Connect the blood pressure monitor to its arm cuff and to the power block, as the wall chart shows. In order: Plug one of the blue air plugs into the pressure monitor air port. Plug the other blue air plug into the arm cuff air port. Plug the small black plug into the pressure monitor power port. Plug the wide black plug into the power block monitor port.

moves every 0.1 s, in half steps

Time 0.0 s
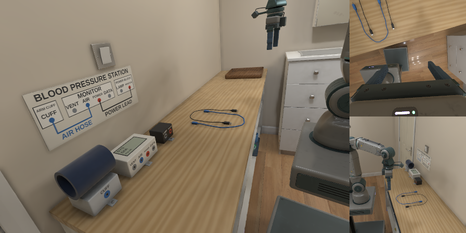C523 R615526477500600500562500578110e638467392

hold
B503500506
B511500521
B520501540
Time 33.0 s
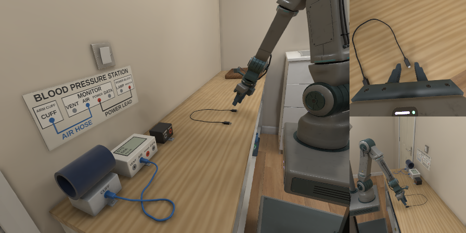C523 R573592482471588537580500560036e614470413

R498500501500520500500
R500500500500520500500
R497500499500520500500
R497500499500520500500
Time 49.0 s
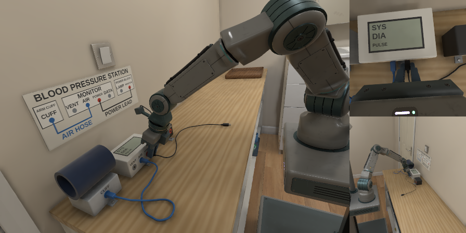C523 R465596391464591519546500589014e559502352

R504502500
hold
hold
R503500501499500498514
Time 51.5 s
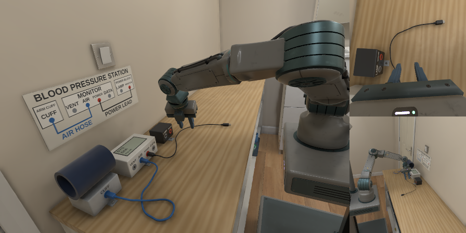C523 R502585416513591540595501468036e559517335

R543498538501558497500
R544498537501558497500
R545498538500556500500
R544498539500556500500
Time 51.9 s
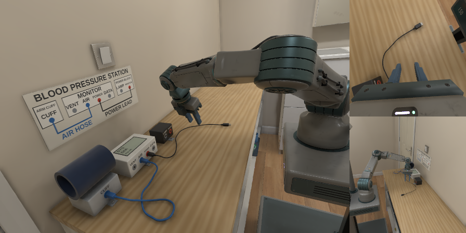C523 R512584425531591529569500428036e552521341

R545500538500558500500e466520536
R545500538502558499500
R546500538502558499500
R547502540500558500500
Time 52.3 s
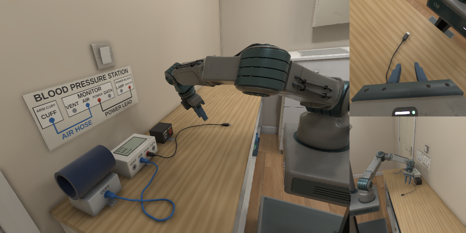C523 R522584434540590514532501405036e545525349

R549504541500556500500
R552504541499556498500
R554508540499558498500
R555514539500556500500e472516556
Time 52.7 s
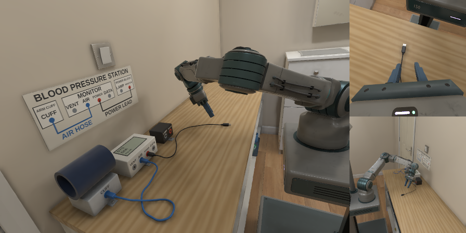C523 R533586442543590495489500401036e539526361

R549518529502546499500
R537520520502536499500
R527522510500520500500
R516520504
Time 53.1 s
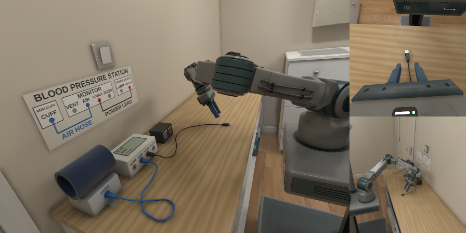C523 R541591446541590486467500406036e535529369

R509516499
R504510500
R504506500
hold
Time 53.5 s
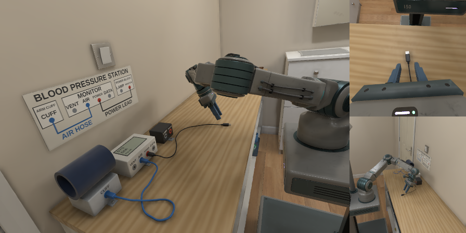C523 R542593446541590486468500405036e535530369

hold
hold
R507512496
R512524493500498500500
R517528493500496500500
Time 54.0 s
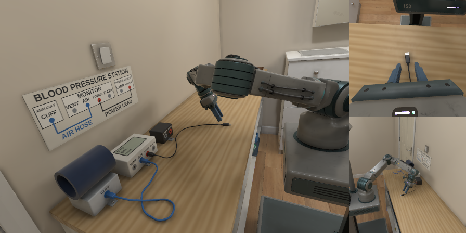C523 R543595445541590487468500405036e535531368

R517528493
R515526494500498500500
R511524496e496516493
R508520498
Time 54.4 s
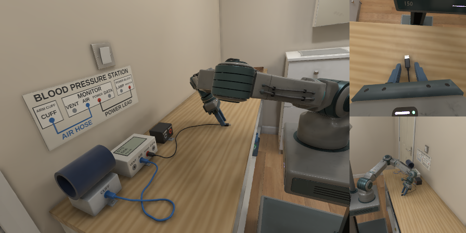C523 R546601444541590487470500405036e534533366

R506514499
R504508500
R502504499
R502504499500500500464
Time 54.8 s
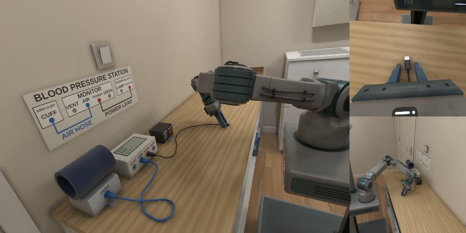C523 R547603444541590487470500405036e534534366

hold
hold
hold
hold
hold
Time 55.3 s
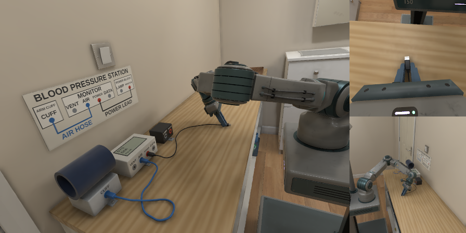C523 R547603444541590487470500405014e534534366

R502480496500496500500
R503454489500488500500
R506420478500470500500
R507400468500454500500e552440435
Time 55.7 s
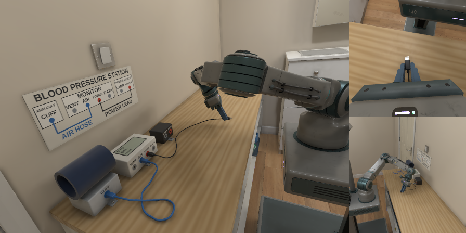C523 R548590441542591494485500401014e538528361

R508390463498446501500e565438425
R509392460499444498500
R508396458499442498500
R508398458499442498500
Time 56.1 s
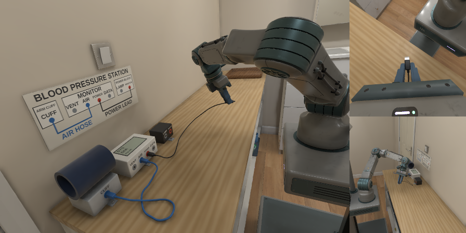C523 R550567432541591512527500404014e554514344

R506402459499442498500
R504408459500442500500
R500410456500442500500
R497412455499442498500
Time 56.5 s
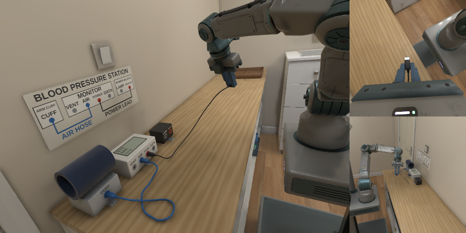C523 R551550423533591526561501421014e576502333

R491418452499442498500
R481428451500444500500
R459460454500444500500
R438500465500442500500
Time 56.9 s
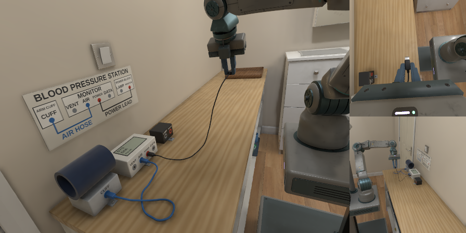C523 R545535412518590539591500459014e595497328

R430538483500442500500
R435562496498442501500
R440576507498442501500
R441580514498442501500
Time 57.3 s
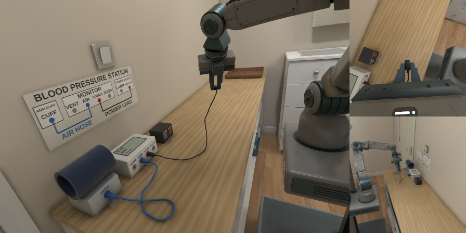C523 R530549412500590543600499501014e599492331

R442580515498442501500
R444582519499442503500
R445584521499440503500
R443586522498440501500
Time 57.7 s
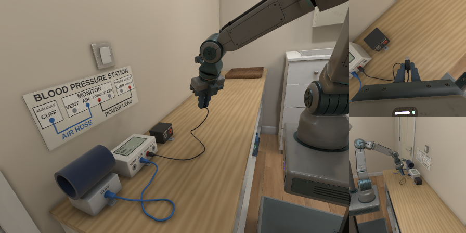C523 R518566416482590539590499544014e597485343

R441588525498442501500
R439588526499442503500e440478595
R439584526499446503500e428494584
R443582529498450501500e422506580
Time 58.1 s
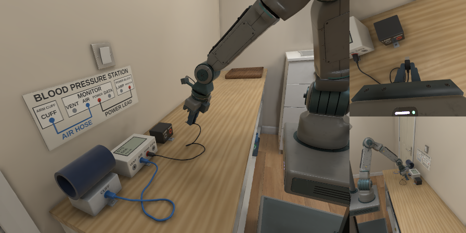C523 R505585421468590528565499576014e584480361

R447572529498456501500e431508589
R455558526499466503500
R465538520499480503500
R476524514498492501500
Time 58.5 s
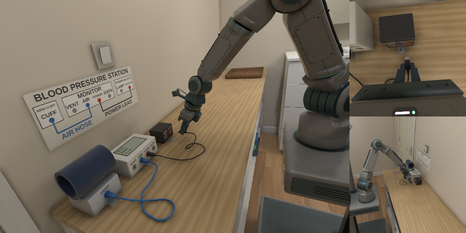C523 R495596426462590520547500588014e572482377

R481512511
R485504511
R489500509500500500500
R493500504
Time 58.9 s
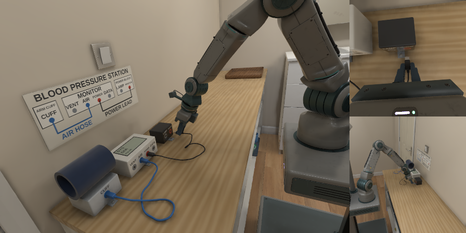C523 R493597428462590520547500588014e568484379

R495500503
hold
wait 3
R498500501
R498500504
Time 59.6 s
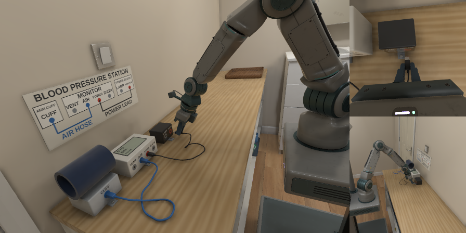C523 R492597428462590520547500588014e568485379

R496500505
R494498506
R494498506
R494500506
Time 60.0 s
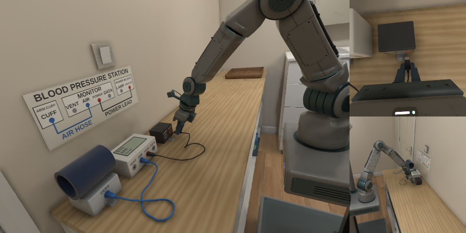C523 R491597429462590520547500588014e567485380

R491500505
R491500505
R491500505
R490500506
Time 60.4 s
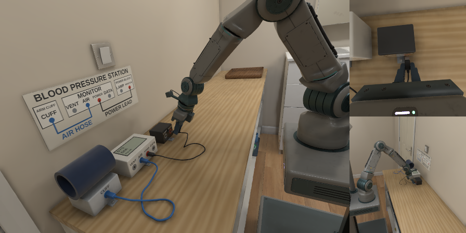C523 R489597430462590520547500588014e566486380

R490500506
R490500506
R490500506
R488500507
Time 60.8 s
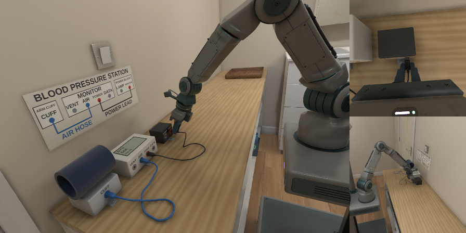C523 R488597431463591519546500589014e564487380

R484502509
R481502511
R479502512
R475502512
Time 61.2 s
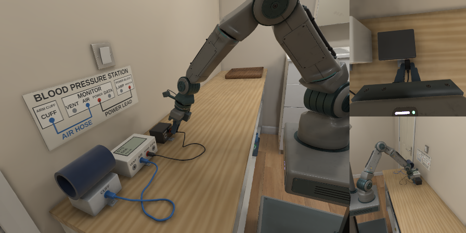C523 R486597432463591519546500589014e563488381

R498502501500500500500
R498502501501500502500
hold
hold
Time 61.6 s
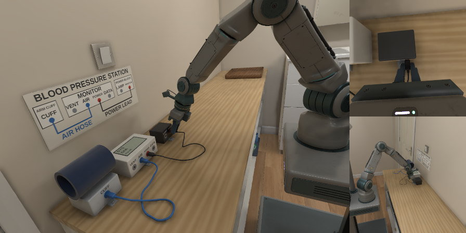C523 R486597432463591519546500589014e563488381

hold
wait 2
R501502502501500502500
R503502501
R504500500
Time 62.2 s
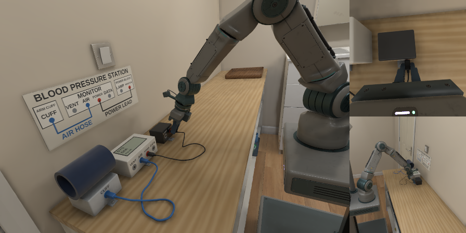C523 R486597432462590520546500589014e564487381

hold
hold
R503500501500502500514
R501500502
hold
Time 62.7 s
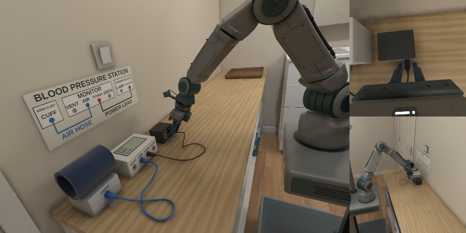C523 R486597432462590520547500588028e564487381

hold
hold
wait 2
R510480494
R525458488
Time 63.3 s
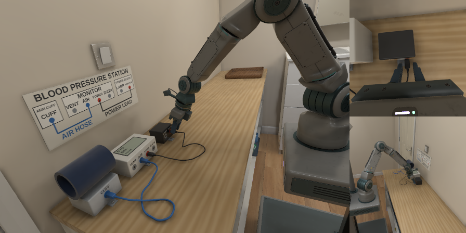C523 R488594431462590520547500588028e565486380

R544430477
R559414470501500497540
R568408465502500499540
R569412464500500500540
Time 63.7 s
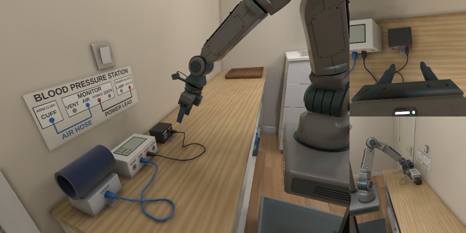C523 R499578425462590520547500588068e583477375

R561428469500500500540
R548444475499500498525e587472521
R531462482
R523478491
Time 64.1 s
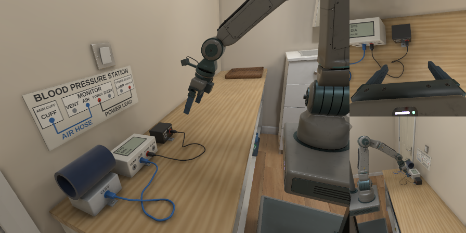C523 R510565420462590520547500588110e603470379

R511490496502500499500
hold
hold
hold
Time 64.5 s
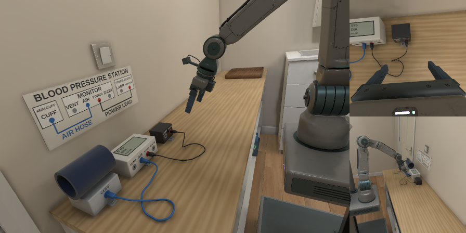C523 R511564419463590520547500588110e605470379

hold
hold
hold
hold
